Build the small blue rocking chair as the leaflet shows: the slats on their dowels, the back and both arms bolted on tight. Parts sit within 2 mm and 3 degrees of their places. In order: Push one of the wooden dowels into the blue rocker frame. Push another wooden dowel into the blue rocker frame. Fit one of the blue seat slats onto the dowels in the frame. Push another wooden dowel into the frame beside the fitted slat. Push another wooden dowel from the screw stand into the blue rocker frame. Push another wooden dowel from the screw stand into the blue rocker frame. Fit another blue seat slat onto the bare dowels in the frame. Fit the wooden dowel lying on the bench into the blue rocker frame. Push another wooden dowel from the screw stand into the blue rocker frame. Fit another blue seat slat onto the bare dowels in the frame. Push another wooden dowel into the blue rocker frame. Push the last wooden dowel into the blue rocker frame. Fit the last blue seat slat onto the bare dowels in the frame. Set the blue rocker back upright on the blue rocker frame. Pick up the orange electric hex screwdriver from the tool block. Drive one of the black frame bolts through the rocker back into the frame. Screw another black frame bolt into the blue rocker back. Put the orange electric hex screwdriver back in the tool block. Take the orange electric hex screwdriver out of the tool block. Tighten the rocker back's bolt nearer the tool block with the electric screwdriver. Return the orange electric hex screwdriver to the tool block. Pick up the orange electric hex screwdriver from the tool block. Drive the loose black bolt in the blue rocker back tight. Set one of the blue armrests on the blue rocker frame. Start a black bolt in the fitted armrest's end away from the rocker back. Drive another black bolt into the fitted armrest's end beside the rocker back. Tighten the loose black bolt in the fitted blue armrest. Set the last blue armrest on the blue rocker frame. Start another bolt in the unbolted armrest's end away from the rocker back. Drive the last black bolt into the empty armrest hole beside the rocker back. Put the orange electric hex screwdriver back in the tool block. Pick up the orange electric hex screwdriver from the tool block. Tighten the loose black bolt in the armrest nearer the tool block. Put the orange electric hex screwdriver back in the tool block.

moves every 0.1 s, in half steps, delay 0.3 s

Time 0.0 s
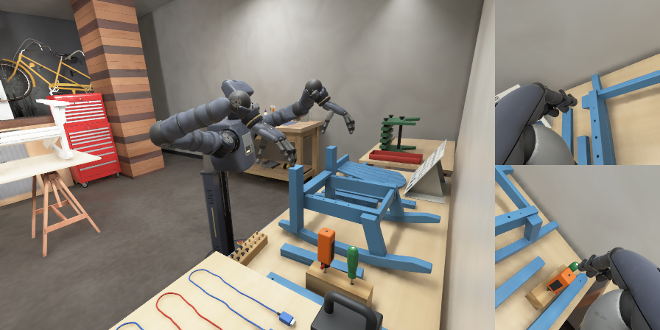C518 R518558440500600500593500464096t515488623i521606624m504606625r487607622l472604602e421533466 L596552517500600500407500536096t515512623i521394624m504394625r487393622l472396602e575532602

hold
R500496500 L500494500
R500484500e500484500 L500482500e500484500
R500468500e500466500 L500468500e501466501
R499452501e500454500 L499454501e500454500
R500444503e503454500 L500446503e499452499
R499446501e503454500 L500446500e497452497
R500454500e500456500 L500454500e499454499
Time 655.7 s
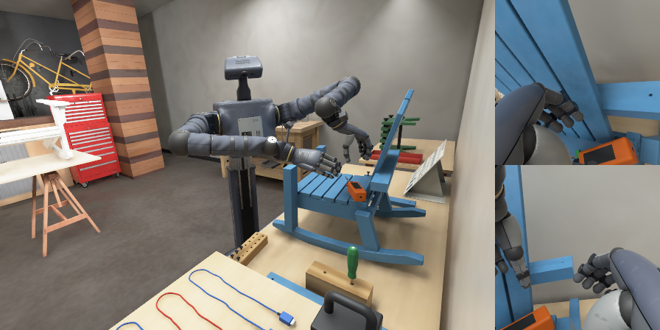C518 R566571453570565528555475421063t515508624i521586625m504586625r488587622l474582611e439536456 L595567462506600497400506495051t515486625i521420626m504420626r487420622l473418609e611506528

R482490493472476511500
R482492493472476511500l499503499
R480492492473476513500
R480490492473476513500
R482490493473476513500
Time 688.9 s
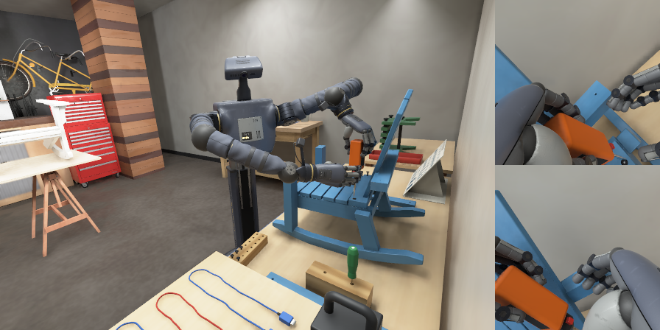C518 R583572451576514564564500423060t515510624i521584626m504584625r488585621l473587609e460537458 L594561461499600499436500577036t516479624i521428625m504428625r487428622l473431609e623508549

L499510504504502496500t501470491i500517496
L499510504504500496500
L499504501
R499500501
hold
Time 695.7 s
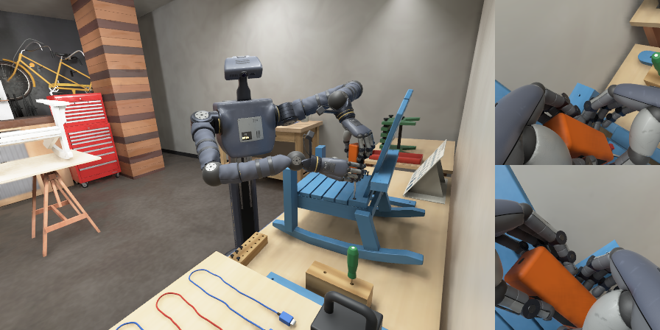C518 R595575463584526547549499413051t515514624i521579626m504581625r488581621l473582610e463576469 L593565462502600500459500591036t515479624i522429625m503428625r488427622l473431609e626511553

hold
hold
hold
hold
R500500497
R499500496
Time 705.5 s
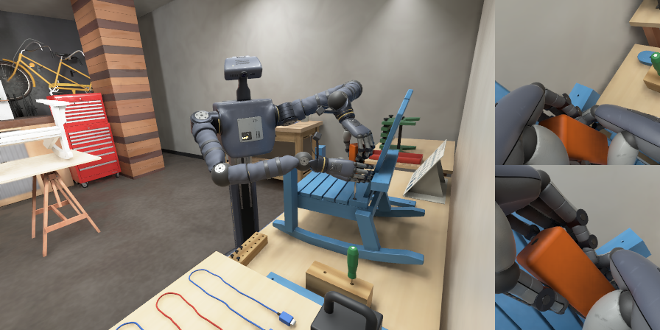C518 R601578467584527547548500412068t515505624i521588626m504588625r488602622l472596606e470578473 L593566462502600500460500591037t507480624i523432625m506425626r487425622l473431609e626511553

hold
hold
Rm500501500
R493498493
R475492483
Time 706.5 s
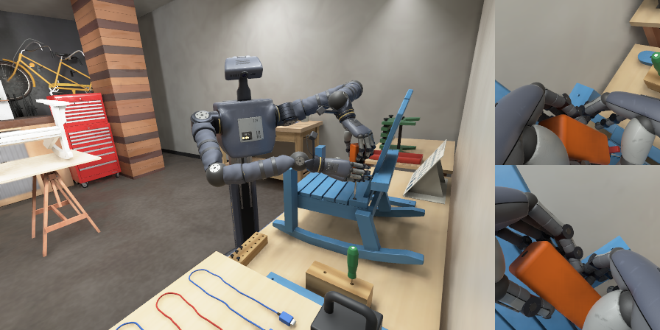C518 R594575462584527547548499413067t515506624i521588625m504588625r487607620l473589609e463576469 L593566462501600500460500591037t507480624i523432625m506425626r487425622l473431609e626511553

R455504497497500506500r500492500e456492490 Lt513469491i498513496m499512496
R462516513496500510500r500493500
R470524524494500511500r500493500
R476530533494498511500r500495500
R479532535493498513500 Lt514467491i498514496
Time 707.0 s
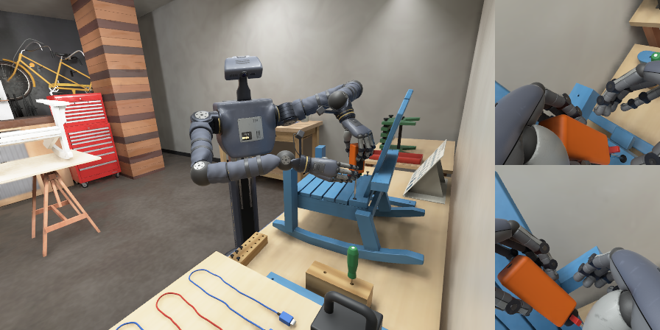C518 R581575460583531546548500412067t515506624i521588625m504588625r487594621l473589609e450573466 L593566462501600500460500592037t507480624i522432625m506426625r487425622l473431609e626511553

R480532534493500513500
R482530530494500511500
R486522523496500507500
hold
hold
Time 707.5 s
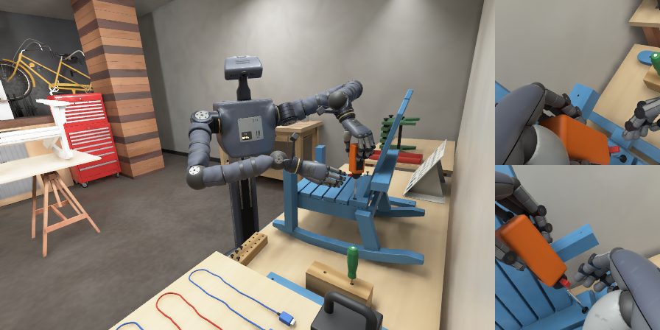C518 R575584468579542544548500413067t515506624i521588625m504588625r487589621l473589609e446578468 L593566462501600500460500592037t507480624i522432625m506426625r487425622l473431609e626511553

hold
hold
R511498503
R520496506
R523496506
R517498503
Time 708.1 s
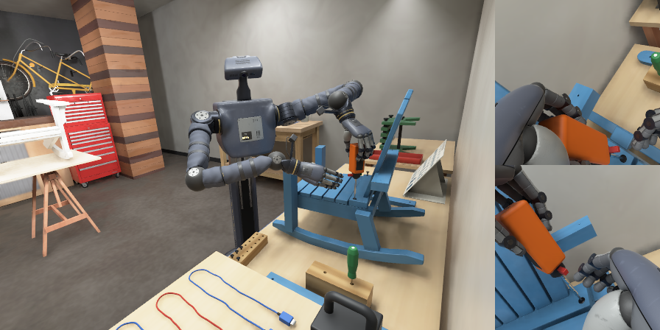C518 R575585469579543544548500413067t515506624i521588625m504588625r487589621l473589609e446579469 L593566462501600500460500592037t507480624i522432625m506426625r487425622l473431609e626511553

R513500501
R511500500
R513500501
R513500501e511490494
R501500501i500502500e499490493
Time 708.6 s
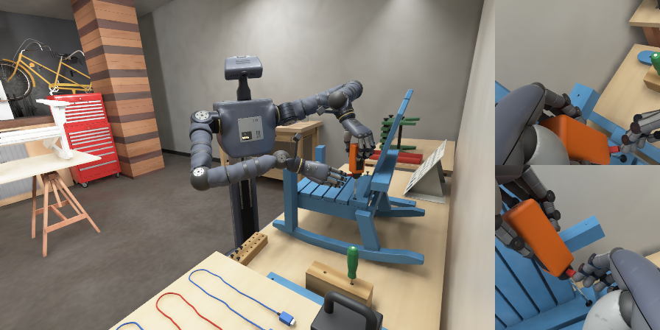C518 R579584470579543543548500412067t515506624i521587625m504588625r487589621l473589609e451579469 L593566462502600500460500592037t507480624i522432625m505426625r487425622l473431609e626511553

R487500499i500501500e487496496
R475502497e477500497
R472500497e475500497
R482500499e482500499
R494500500e494500500
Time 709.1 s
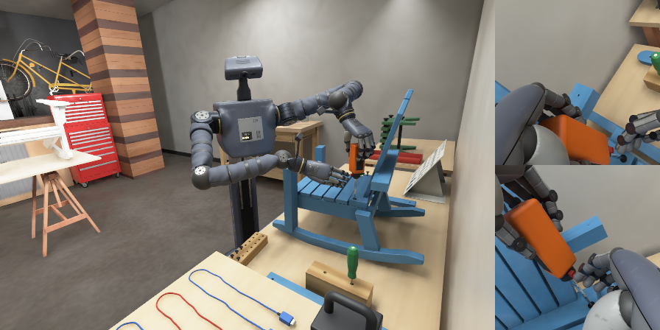C518 R579584470579543543548500413067t515506624i521588625m504588625r487589621l473589609e449578468 L593566462501600500460500592037t507480624i522432625m505426625r487425622l473431609e626511553

Re500498500
hold
R501498499t500503500i500497500m500497500r500496500l500499500
R508488489504500496500t500507500m500498500
R518478476507500490500t500502500m500497500
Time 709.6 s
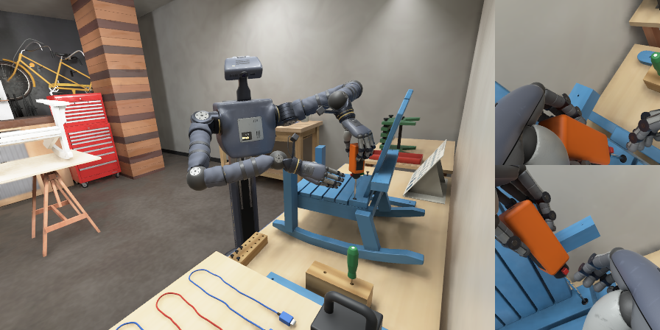C518 R576584470579543544548500413068t515506624i521588625m504588625r487589621l473589609e447578468 L593566462501600500460500592037t507480624i522432625m505426625r487425622l473431609e626511553

R524474470507502487500l500499500
R525472469506502486500i500499500l500499500
R525470469506502486500l499504499
R525470469507504487500
R528476477508504489500
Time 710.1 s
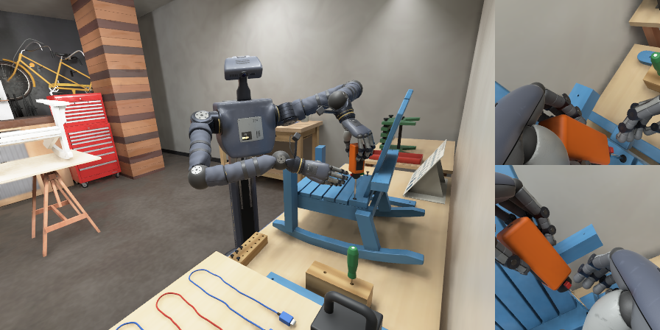C518 R580580465582536545548500412061t515509624i521585625m504585625r487585621l474583611e450577467 L593566462502600500460500592037t507480624i522432625m505426625r487425622l473431609e626511553

R533484487507502490500l500500499
R534494500l500500499
R534504511500500497500
R534510517l499505498
R533510518
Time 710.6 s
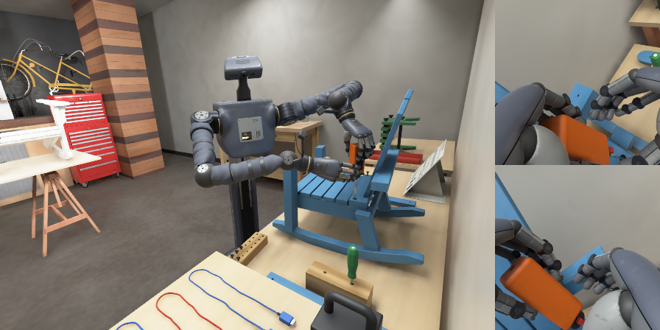C518 R588573459586524545546500411062t515509624i521585625m504585625r487585621l473584611e458576468 L593566462502600500460500592037t507480624i522432625m505426625r487425622l473431609e626511553

R531508517 Lt515468491
R531510517
R531510517l500499500
R530508516l499504499
R518504507
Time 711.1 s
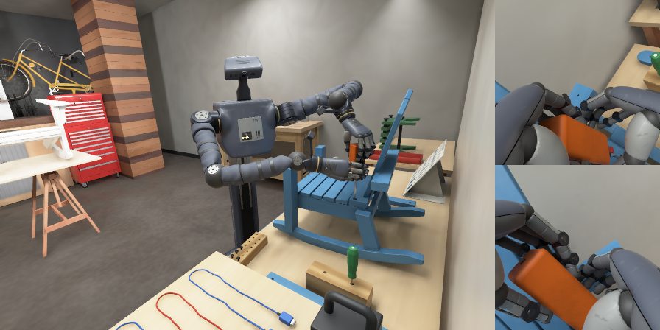C518 R597575464586524545547500412062t515508624i521585625m504585625r487585621l474584611e466579472 L593566462502600500460500592037t507480624i522432625m506426625r487425622l473431609e626511553

R506500503
Rl500500499
Rl500500499
Rt501510501i500493500m500493500r500496500l497506498
Rt503525501i501488501m499489502l497506498
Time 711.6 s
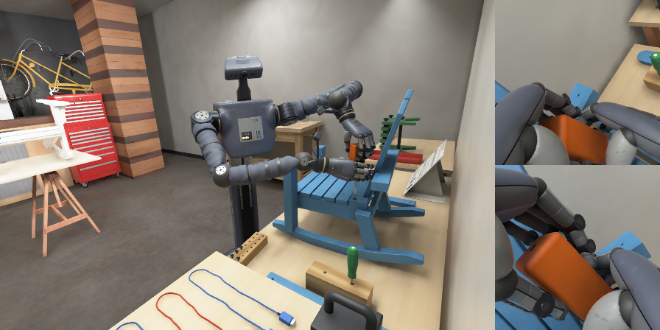C518 R602577466586524545546500411062t515508624i521585625m504585625r487585621l473586610e470580474 L593566462501600500460500592037t508480624i522432625m506426625r487425622l473431609e626511553

Rt503531498i502483499m499491503l498506498
Rt506541487i501481497m499491503l498506498
Rt501507497i500482495m500489500
Rt500507500i500482494m501487499l498506498
Rt504527490i500483494m501486498l499506498
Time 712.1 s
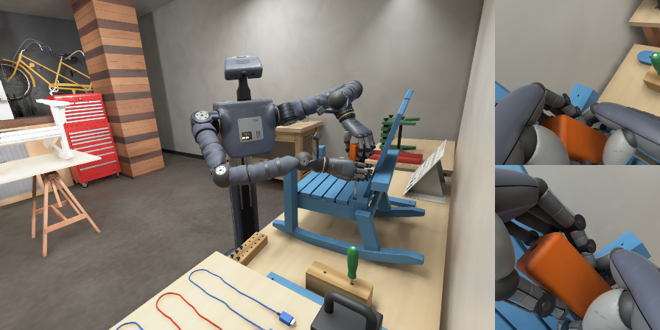C518 R602577467586524545547500411027t518531624i522571625m503575628r487582621l472585610e470580475 L593566462502600500460500592037t508480624i522431625m506425625r487425622l473431609e626511553

Rt505534484i499483493m501488498l499506498
Ri498483493m500491498
Rt503530485i497482492m500486495
Rl500501500
Ri496484494
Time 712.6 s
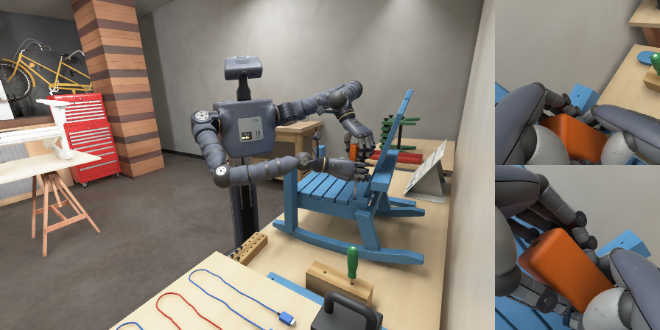C518 R602577467586524545546500411009t520538622i525562622m504561628r487582621l471592609e471581475 L593566462501600500460500592037t508480624i522431625m506425625r487425622l473431609e626511553

Rt502530485l500499500
R497498497 L501502501
R497502497 L501508501
R497506497 L501516501
R499508496 L501520501t514467490
R499508496 L504522501
L504522501t514466489i498516495m499513496
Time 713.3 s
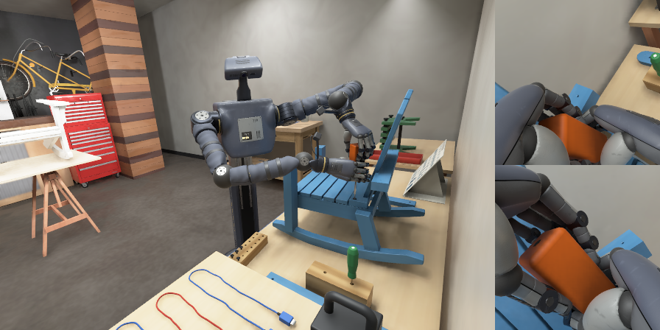C518 R602577467586524545546499411007t520538622i523561620m503559627r487582621l470592608e471581475 L593566462502600500460501592037t508480624i522431625m506425625r487425622l473431609e626511553

Lt513465489
R500506494 L506514500i498517495
R499502493 L507506501t516464488m498515496
R496498493 L510502501t519464489m498516496
L508500503
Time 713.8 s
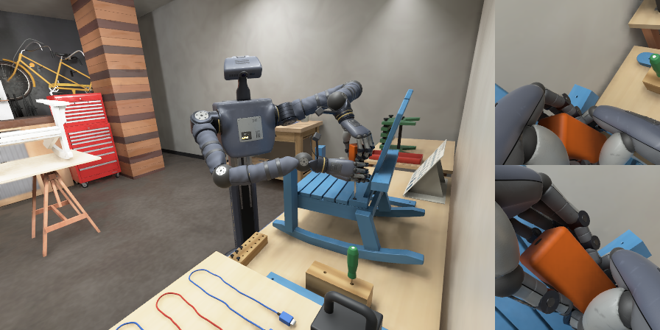C518 R602577467586524544546499411003t521542620i523560620m503558627r487582621l470592608e471581476 L592566462502600499461501592036t505479623i522432625m506424625r487425622l473431609e626511553

R493496496
Rl502494501 Lt522467489m497518495
Lt523469490i497516495m497516495
Rl502494501 Lt524470491i497515495
Rl501495500 Lt524471492i497514496m496515496
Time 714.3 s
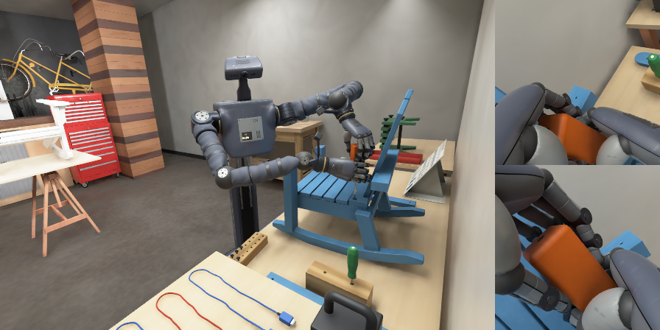C518 R603577466588524541542500409000t522542620i523559619m503557626r487582621l470592608e472584478 L592566462501600500462500592036t502478623i523431625m507423626r487425622l473431609e626511553

R492500497e484468470 L504508504t524471492m497517495
R490504496l500498500e486474475 L506514503r501504500
R492506494e487480479 L506518503
R494508494e489484483 L507522504
Re490486484 L508522503t524469491
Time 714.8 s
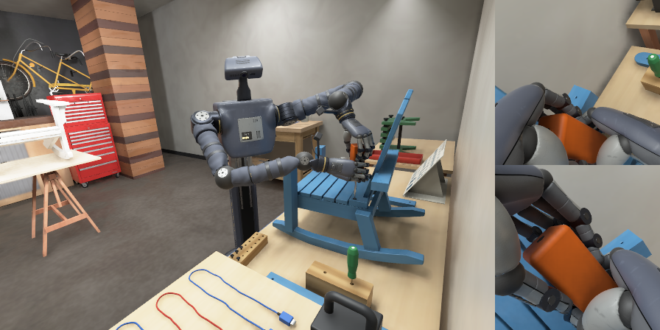C518 R603577467587524543544500410000t522543620i523559619m503557626r487582621l473583609e472582477 L592566462501600500462501592036t504478623i522431625m506423626r487426622l473431609e626511553

hold
R496508493 Lt512471492i498513496m498513497r501505499
hold
hold
Lt514470492i498513496
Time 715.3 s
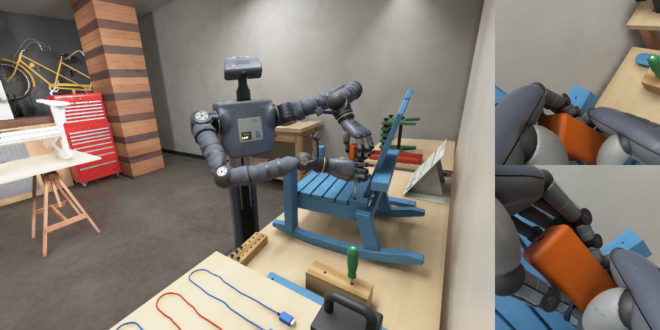C518 R602577467587524543545499410000t522543620i523559619m503557626r487582621l472583609e472582476 L592566462502600499462502592036t504479623i522431625m506423626r487426622l473431609e626512553

R494504494 L508512503t515468491i498514496m498514497
R494500494 L508504503t515467491
R493498496 L508502503i498515496
R492496497 L507500504t516468491m497515496
Lt516470492i498515496
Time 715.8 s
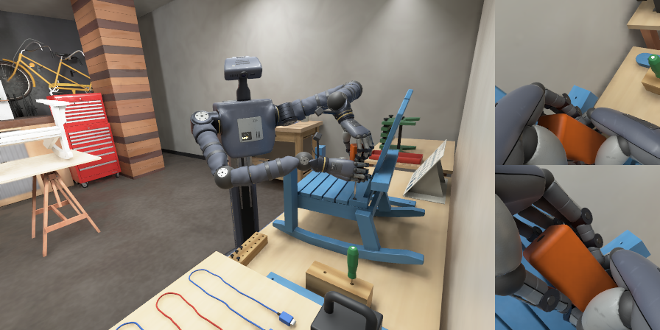C518 R603577466588524541542499409000t523543620i523559619m503557626r487582621l472583609e472583477 L592566462502600499461501592036t501477622i522432625m507423626r487425622l473431609e626511553

L507500504
hold
Lt515471492i498514496
Lt513471492m498514497
hold
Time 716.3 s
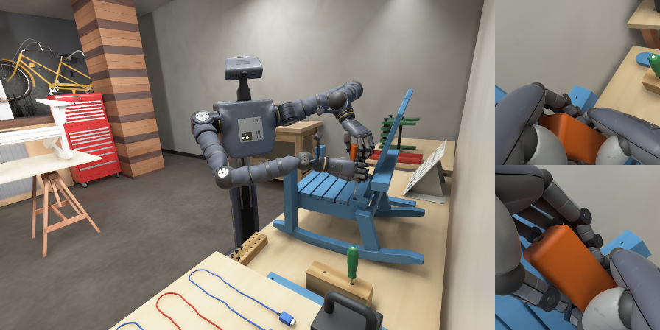C518 R603577467587524543544500410000t521543620i523559619m503557626r487582621l472583609e472582477 L592566462501600500461501592036t503478623i523431625m507423626r487426622l473431609e626511553

hold
Lt511471492
hold
hold
R492500494500494500500 L504502501501490499500t509472492i498514496m498513497
